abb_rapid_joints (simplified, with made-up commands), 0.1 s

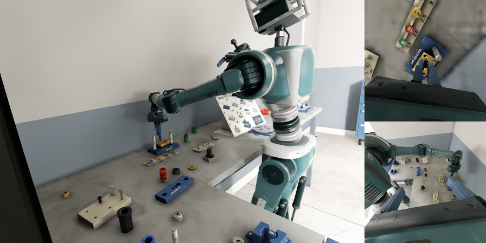R joints 57 36 -12 117 -65 91 -24, 358 -106 466, -5 90 -44, 99 11 11, 110. L joints 70 31 -70 59 -109 89 135, 591 262 114, 0 -1 -100, 94 35 0, 12. Torso joints 496. Base. Camera -344 925 461, 72 -65 -24, -69 -72 -8
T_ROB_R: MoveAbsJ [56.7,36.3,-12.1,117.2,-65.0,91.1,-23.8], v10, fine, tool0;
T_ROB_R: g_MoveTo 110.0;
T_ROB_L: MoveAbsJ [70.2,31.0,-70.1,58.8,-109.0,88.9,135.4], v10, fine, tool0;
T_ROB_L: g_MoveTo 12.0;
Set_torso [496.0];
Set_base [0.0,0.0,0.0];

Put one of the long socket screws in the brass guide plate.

T_ROB_R: MoveAbsJ [56.6,36.3,-12.1,117.2,-65.0,91.1,-23.9], v10, fine, tool0;
T_ROB_L: MoveAbsJ [69.8,30.9,-70.1,58.6,-109.1,88.4,135.3], v40, fine, tool0;
T_ROB_L: g_MoveTo 0.0;
Set_base [-0.1,-0.1,0.0];
